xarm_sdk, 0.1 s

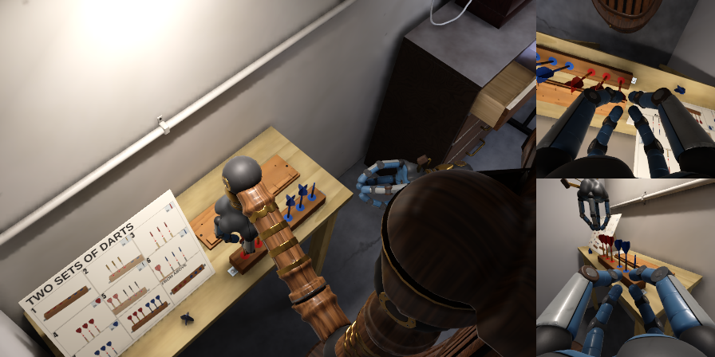R 414 -232 110, 57 82 -2, 57 -41 -71, 24, tips 0 -21 179, 22 0 179, 0 22 179, -22 0 179. L 508 151 194, 0 -1 -100, -88 48 -1, 22, tips 0 20 179, 21 0 179, 0 -21 179, -20 0 179. Base. Camera 46 576 1431, 37 -40 -84, -70 -71 3
right.set_servo_cartesian([413.7, -231.6, 110.1, -91.3, -44.9, -34.2])
right.set_gripper_position(102)
right.move_thumb(0.0, -21.4, 178.8)
right.move_index(21.9, 0.0, 179.2)
right.move_middle(0.2, 21.7, 179.0)
right.move_ring(-21.9, 0.0, 179.0)
left.set_servo_cartesian([508.4, 151.1, 194.0, -179.4, -0.6, -118.5])
left.set_gripper_position(94)
left.move_thumb(0.0, 20.5, 179.1)
left.move_index(20.8, 0.5, 178.9)
left.move_middle(-0.1, -20.6, 178.9)
left.move_ring(-20.3, 0.1, 178.8)
base.move(0.0, 0.0, 0.0)

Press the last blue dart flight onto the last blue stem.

right.set_servo_cartesian([413.6, -231.5, 110.1, -91.3, -44.9, -34.2])
right.set_gripper_position(103)
right.move_thumb(0.0, -21.2, 178.8)
right.move_index(21.8, 0.0, 179.4)
right.move_middle(0.2, 21.3, 179.0)
right.move_ring(-22.3, 0.0, 179.2)
left.set_servo_cartesian([506.4, 213.5, 192.5, -179.6, -0.1, -114.0])
left.set_gripper_position(97)
left.move_thumb(0.0, 20.5, 179.2)
left.move_index(21.3, 0.4, 179.1)
left.move_middle(-0.1, -21.2, 179.3)
left.move_ring(-20.8, 0.0, 179.0)
